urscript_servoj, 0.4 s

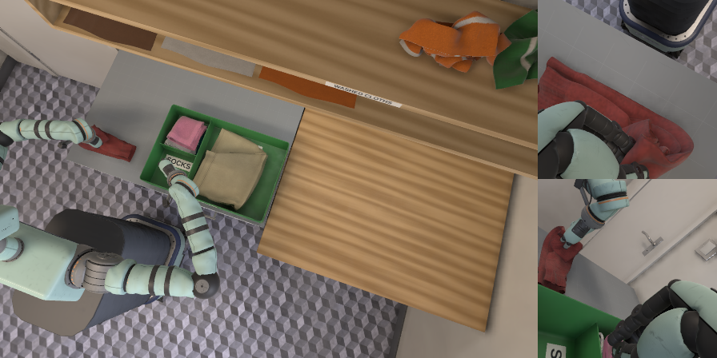R joints 25 87 -9 122 123 -50 -12, 457 -245 973, 17 26 -95, 52 79 31, 0, tips 10 36 102, 18 41 105, 3 42 106. L joints 75 41 -62 103 115 -135 21, 477 160 854, 19 77 -61, 9 61 79, 2, tips 13 -32 104, 18 -46 105, 3 -46 104. Torso joints 190. Base. Camera 322 -680 2073, 19 7 -98, 34 -94 0
servoj([0.4390, 1.5209, -0.1527, 2.1286, 2.1519, -0.8748, -0.2056]) # right
rq_move(255) # right
set_thumb([0.010, 0.036, 0.102]) # right
set_index([0.018, 0.041, 0.105]) # right
set_middle([0.003, 0.042, 0.106]) # right
servoj([1.3057, 0.7207, -1.0835, 1.8024, 2.0157, -2.3570, 0.3719]) # left
rq_move(249) # left
set_thumb([0.013, -0.032, 0.104]) # left
set_index([0.018, -0.046, 0.105]) # left
set_middle([0.003, -0.046, 0.104]) # left
set_torso([0.190])
set_base([0.000, 0.000, 0.0000])

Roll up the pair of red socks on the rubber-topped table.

servoj([0.4393, 1.5202, -0.1535, 2.1282, 2.1513, -0.8749, -0.2057]) # right
set_thumb([0.009, 0.038, 0.102]) # right
set_index([0.018, 0.039, 0.105]) # right
set_middle([0.003, 0.040, 0.104]) # right
servoj([1.3746, 0.6851, -1.1876, 1.7621, 2.0594, -2.4117, 0.4761]) # left
rq_move(255) # left
set_thumb([0.017, -0.061, 0.089]) # left
set_index([0.016, -0.028, 0.096]) # left
set_middle([0.004, -0.038, 0.100]) # left
set_base([0.000, 0.000, 0.0001])
